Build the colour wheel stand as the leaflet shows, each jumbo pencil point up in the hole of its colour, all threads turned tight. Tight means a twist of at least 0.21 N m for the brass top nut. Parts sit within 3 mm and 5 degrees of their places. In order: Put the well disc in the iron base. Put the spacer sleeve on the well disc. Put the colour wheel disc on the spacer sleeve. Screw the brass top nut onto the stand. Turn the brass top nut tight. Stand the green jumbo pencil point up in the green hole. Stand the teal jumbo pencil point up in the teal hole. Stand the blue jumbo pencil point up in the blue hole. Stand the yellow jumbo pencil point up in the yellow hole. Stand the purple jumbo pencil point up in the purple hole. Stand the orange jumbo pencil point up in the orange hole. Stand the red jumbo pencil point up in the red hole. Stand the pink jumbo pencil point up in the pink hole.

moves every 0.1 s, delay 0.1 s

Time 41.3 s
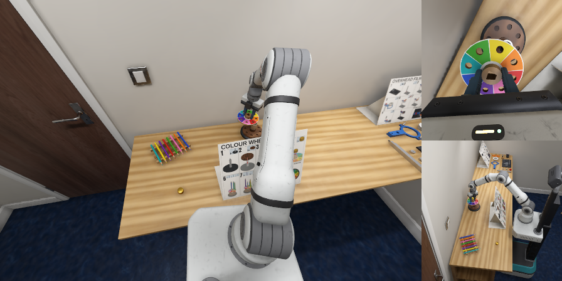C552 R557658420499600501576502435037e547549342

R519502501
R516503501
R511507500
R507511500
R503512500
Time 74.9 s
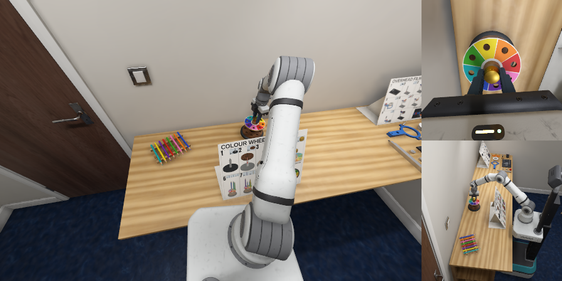C552 R568667421499600500513500401029e553555346

R500500500499559500500
R500500500499558500500
R500500501499558500500
R500500501499559500500
R500500501499559500500
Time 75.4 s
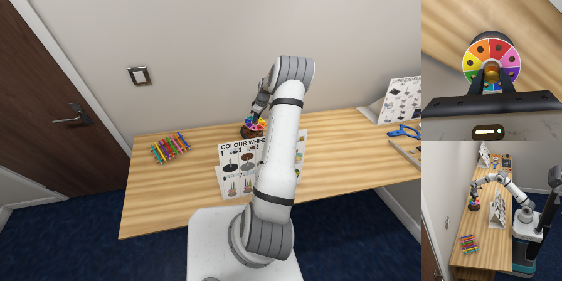C552 R568667421500600501420500440029e553555346

R500500501499559500500
R500500501499559500500
R500500501499559500500
R500500501499559500500
R501500501500559500500
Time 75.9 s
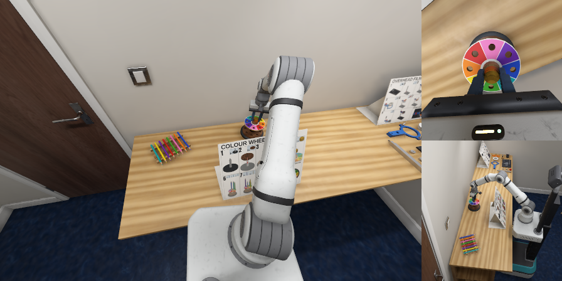C552 R568667421500600500405500530029e553555346

R501500501500558500500
R501500501500558500500
R501500501500559500500
R501500501500559500500
R501500501500559500500
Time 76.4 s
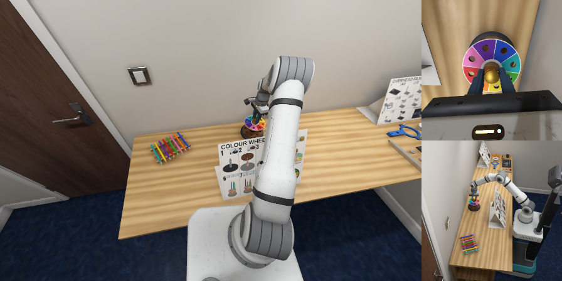C552 R568667421500600500490500599029e553555346

R501500501499559500500
R501500500499559500500
R501500500499559500500
R501500500499559500500
R501500500499559500500
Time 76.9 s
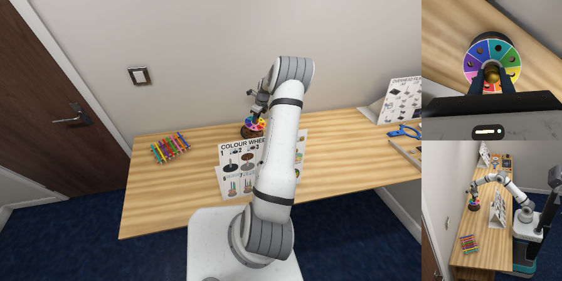C552 R568667421500600501575500566029e553555346

R501500500499559500500
R501500500499546500500
R501500499499523500500
hold
hold
